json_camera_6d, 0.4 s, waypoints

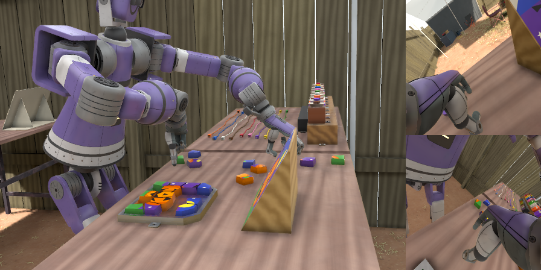R -88 74 1349, 6 98 20, 0 -20 98, 35, tips 15 12 124, 15 82 126, 7 43 74, -10 40 66. L 262 71 1371, 5 98 20, -94 -3 34, 29, tips 15 -16 110, 16 -76 109, 6 -43 73, -10 -40 65. Base. Camera 1252, -6 -98 -20
{"right": {"position": [-0.088, 0.074, 1.349], "rotation": [-0.998, 0.057, 0.012, 0.001, -0.197, 0.980], "gripper": 0.035, "thumb": [0.015, 0.012, 0.124], "index": [0.015, 0.082, 0.126], "middle": [0.007, 0.043, 0.074], "ring": [-0.010, 0.040, 0.066]}, "left": {"position": [0.262, 0.071, 1.371], "rotation": [-0.341, 0.204, -0.917, -0.939, -0.025, 0.344], "gripper": 0.029, "thumb": [0.015, -0.016, 0.110], "index": [0.016, -0.076, 0.109], "middle": [0.006, -0.043, 0.073], "ring": [-0.010, -0.040, 0.065]}, "base": [0.000, 0.000, 0.000]}

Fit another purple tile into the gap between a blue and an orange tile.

{"right": {"position": [-0.039, 0.054, 1.480], "rotation": [-0.987, 0.090, -0.130, -0.145, -0.191, 0.971], "gripper": 0.036, "thumb": [0.015, 0.012, 0.124], "index": [0.015, 0.082, 0.126], "middle": [0.007, 0.043, 0.073], "ring": [-0.010, 0.040, 0.065]}, "left": {"position": [0.411, 0.049, 1.442], "rotation": [-0.315, 0.210, -0.926, -0.947, -0.011, 0.320], "gripper": 0.030, "thumb": [0.015, -0.016, 0.107], "index": [0.016, -0.078, 0.108], "middle": [0.006, -0.043, 0.074], "ring": [-0.010, -0.040, 0.066]}, "base": [0.000, 0.000, 0.000]}
